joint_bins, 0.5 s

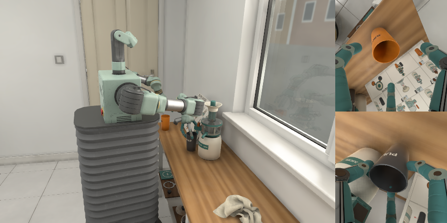R joints 76 -10 -97 74 -156 120 156, 486 89 110, 21 -27 -94, 37 91 -18, 67, tips 0 -45 146, 36 20 146, -33 19 146. L joints 85 84 -100 117 -133 74 88, 430 469 164, 33 6 -94, 32 93 17, 121, tips 0 69 147, 59 -34 146, -59 -34 147. Torso joints 380. Base. Camera -133 -1144 740, 32 89 -32, 94 -34 2

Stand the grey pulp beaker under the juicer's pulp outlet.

128 128 128 128 128 128 128 93 128 128 128 128 128 128 128 128 128 128 128 128 128 128 128 128 217 128 128 128 128 128 128 128 128 128 128 128 128 128
